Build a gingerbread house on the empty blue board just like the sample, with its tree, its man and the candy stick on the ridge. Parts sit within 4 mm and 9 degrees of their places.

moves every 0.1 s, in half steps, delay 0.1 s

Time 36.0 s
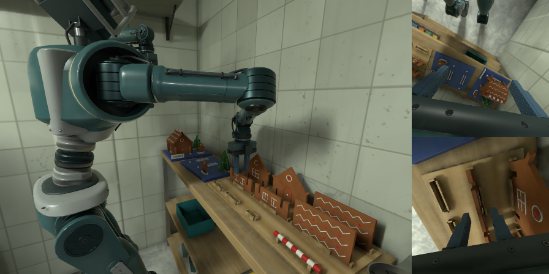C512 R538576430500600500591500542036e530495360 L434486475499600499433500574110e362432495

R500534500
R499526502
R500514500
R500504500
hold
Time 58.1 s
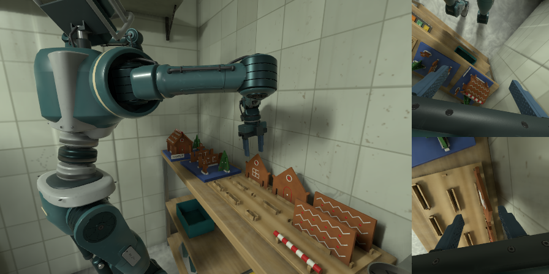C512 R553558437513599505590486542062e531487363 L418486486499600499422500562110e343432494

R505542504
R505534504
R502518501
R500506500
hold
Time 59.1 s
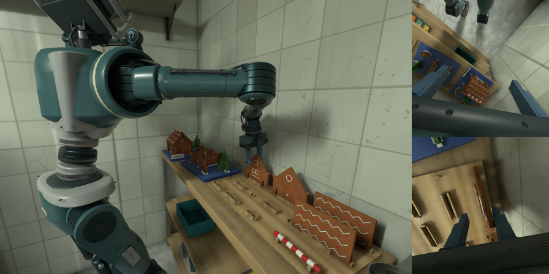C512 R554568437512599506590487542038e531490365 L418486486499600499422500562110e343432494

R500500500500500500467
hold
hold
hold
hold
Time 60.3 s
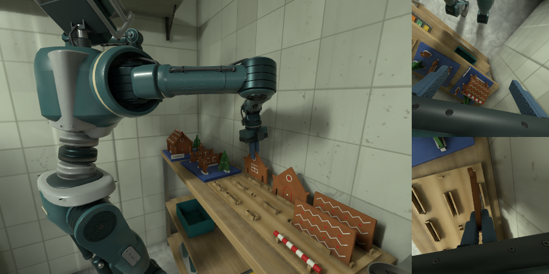C512 R553560439512599506590487542007e531487365 L418486486499600499422500562110e343432494

R472420546
R468428557499498504500
R462440566497498503500
R455456574497498503500
R453468582499496504500e492480581
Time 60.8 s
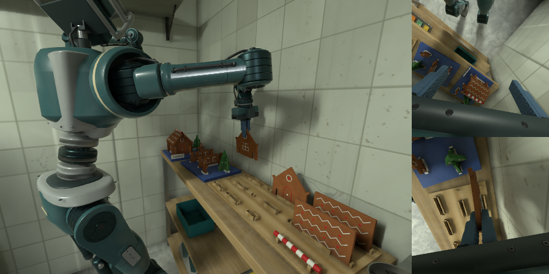C512 R545540452509600504589491544007e531480376 L418486486499600499422500562110e343432494

R450482583499496504500e487482584
R450494583499498504500e483492585
R449500585499498504500e478500587
R449500585499498502500e472500586
R449500585499496502500e466502586
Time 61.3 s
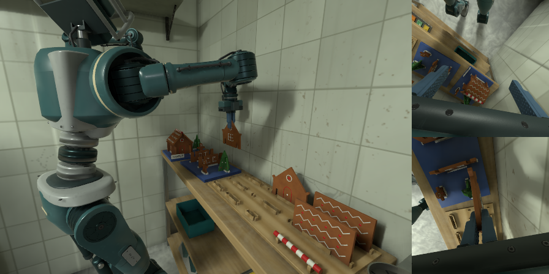C512 R531535475504600502588495547007e527477400 L418486486499600499422500562110e343432494

R450504583499496504500e460508586
R450514583e453512586
R454522578501498502500e451516579
R463536562501498502500
R475548543499498502500
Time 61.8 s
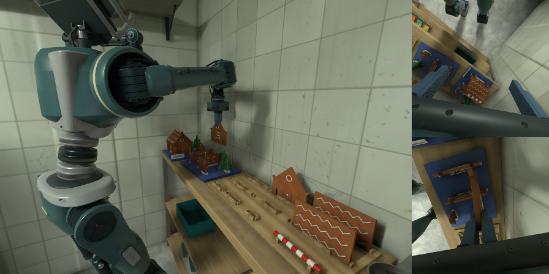C512 R517538498501600500587499549007e515480423 L418486487499600499422500562110e343432494

R489546522499498502500
R497536510
R499518502
hold
hold
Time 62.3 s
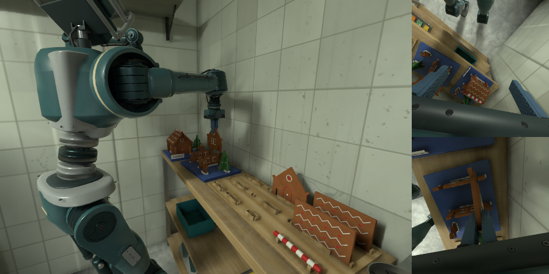C512 R513548505500600500586500550007e510486430 L418486487499600499422500562110e343432494

hold
R499506502
R499514502
R500518500
R500520500502500501500
R500528500
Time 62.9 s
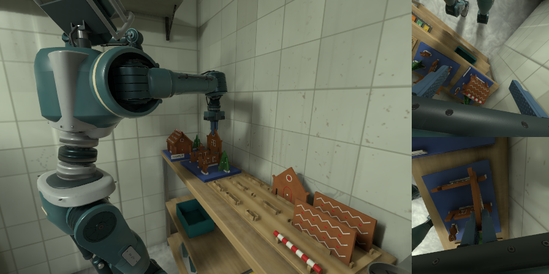C512 R513551505500600500587500550007e510487430 L418486487499600499422500562110e343432494

R500534500
R500534500
R500532500
R500532500
R500534500
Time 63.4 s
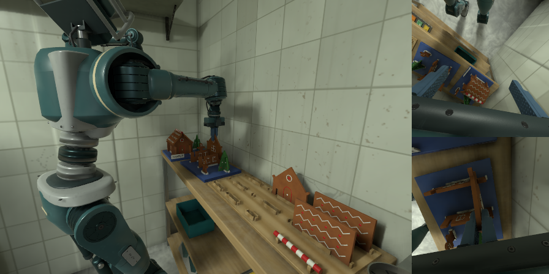C512 R513559505500600501587500550007e509492431 L418486487499600499422500562110e343432494

R500532500
R500524500
R500512500
R500504500
hold
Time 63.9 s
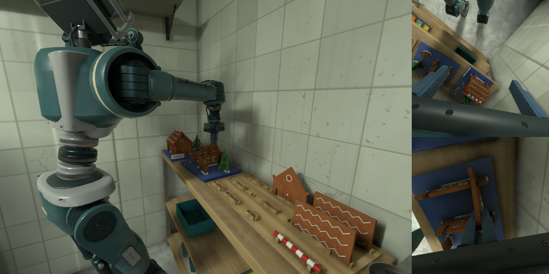C512 R513566505500600501587500550007e508495431 L418486486500600499422500562110e343432494

hold
R500504500500500500515
hold
hold
hold
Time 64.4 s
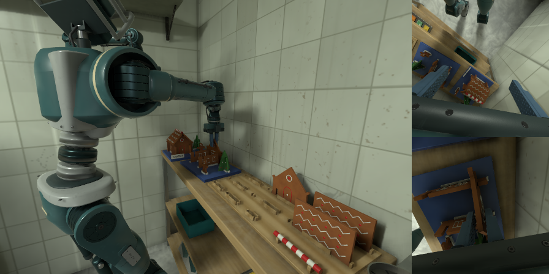C512 R513567505500600500587500550022e508496432 L418486487499600499422500562110e343432494

R500486500
R500466500
R500450500
R500442500
R510444482500500500540
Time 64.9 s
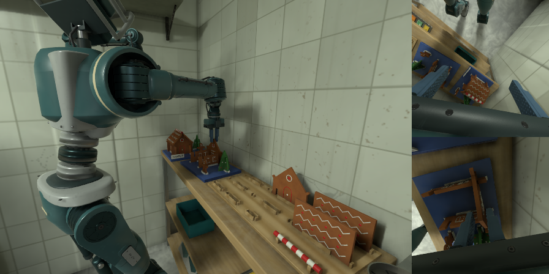C512 R513559505500600501586499550022e509492431 L418486487499600499422500562110e343432494

R525452453500502500500
R538466428501502498500
R544480415501502498500
R548488410501502498500
R548494410501502498500
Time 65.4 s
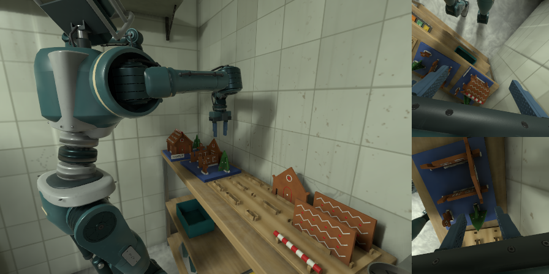C512 R522549488502600501587498549056e521485416 L418486486500600499422500562110e343432494

R548498408501502496500e536486408
R547502407501502498500
R546500409501502498500
R548500410499502498500
R548500410501502498500
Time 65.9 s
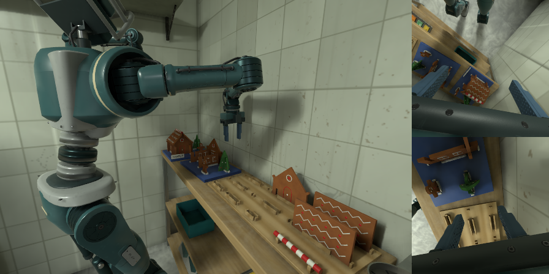C512 R535548463505600503588494547062e530482390 L418486486500600499422500562110e343432494

R548500410501504496500
R548500410
R547500412501502498500
R548500410501502498500
R548498410501502496500
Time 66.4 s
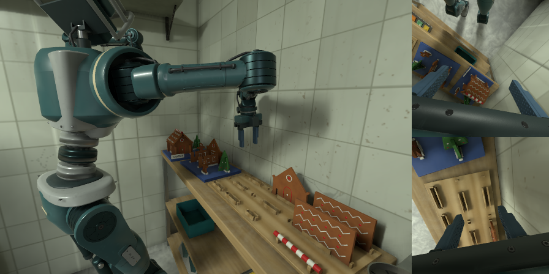C512 R548548438507600504589491545062e531484365 L418486487500600499422500562110e343432494

R545498411501502496500
R545500411501502498500
R548502410501502498500
R550502409499504496500
R546504416
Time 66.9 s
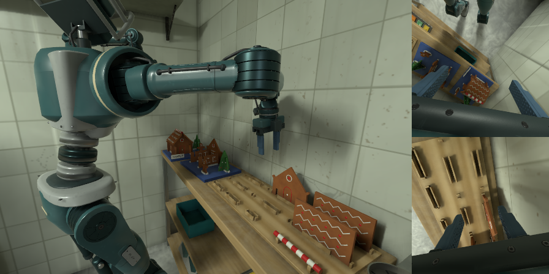C512 R562548413510599505589488543062e525487344 L418486487500600499422500562110e343432494

R539510426501502498500
R529520444
R517526470501500498500
R510522488
R504510495
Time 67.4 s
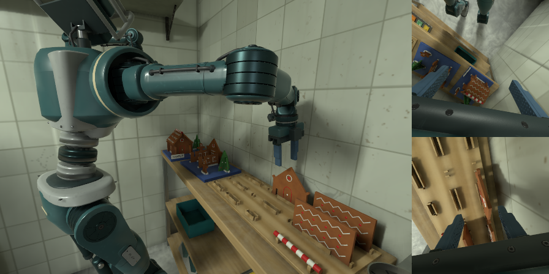C512 R570553398512599506590486542062e520490335 L418486486500600499422500562110e343432494

hold
hold
hold
R503520505500502500500
R507540506
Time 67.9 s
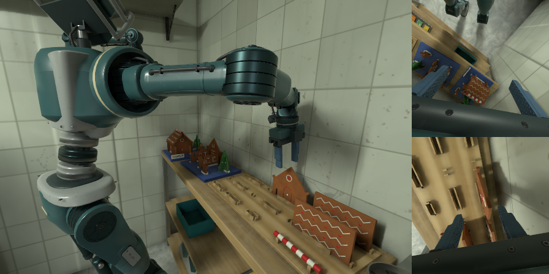C512 R570554398512599506590486542062e520490334 L418486486499600499422500562110e343432494

R507548504
R507548504
R505544504
R504534501
R502518501
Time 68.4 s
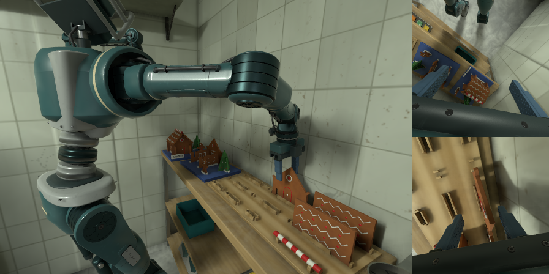C512 R572566399512599506590487541062e522491338 L418486487499600499422500562110e343432494

hold
hold
R500500500500500500460
R500500500500500500460
R500500500500500500460
